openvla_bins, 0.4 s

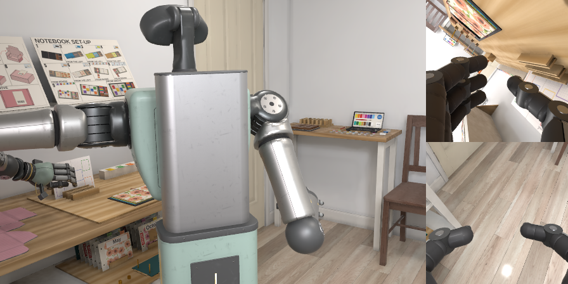R 324 265 1626, 12 36 93, 99 0 -13, 48, tips 0 -34 129, 23 103 129, 0 32 131, -23 100 131. L -506 137 1438, 55 26 79, -78 51 37, 22, tips 0 21 145, 23 -19 146, 0 -19 146, -23 -19 146. Base. Camera 1300, -3 -98 -19

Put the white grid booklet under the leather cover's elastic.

128 128 128 128 128 128 97 128 128 128 128 128 128 128 128 128 128 128 128 82 122 142 181 136 140 45 128 128 128 128 128 128 128 128 128 128 128 128 128 128 128
